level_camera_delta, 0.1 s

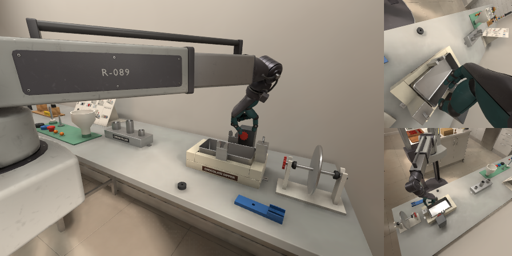R 217 219 664, 41 90 15, -85 31 42, 35, tips 15 22 122, 24 72 123, 6 73 123, -9 32 78, -18 32 70. Base. Camera 416, 1 31 95, 100 -3 0

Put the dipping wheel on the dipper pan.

R548491469517498501501t500500500i500500500m500500500r500500500l501500500 B500500500
